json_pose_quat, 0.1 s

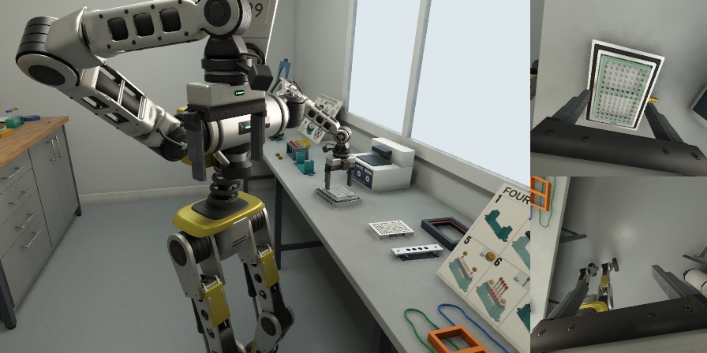R 356 -315 432, 0 0 -100, 0 -100 0, 110. L 72 537 61, 0 0 -100, 45 89 0, 94. Base. Camera 740 -666 604, -62 70 -35, 75 67 0
{"right": {"position": [0.356, -0.315, 0.432], "rotation": [0.001, -1.000, 0.000, 0.000], "gripper": 0.110}, "left": {"position": [0.072, 0.537, 0.061], "rotation": [0.001, 0.229, 0.973, -0.002], "gripper": 0.094}, "base": [0.000, 0.000, 0.000]}

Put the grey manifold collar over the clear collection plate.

{"left": {"position": [0.072, 0.537, 0.073], "rotation": [0.001, 0.229, 0.973, -0.003]}}
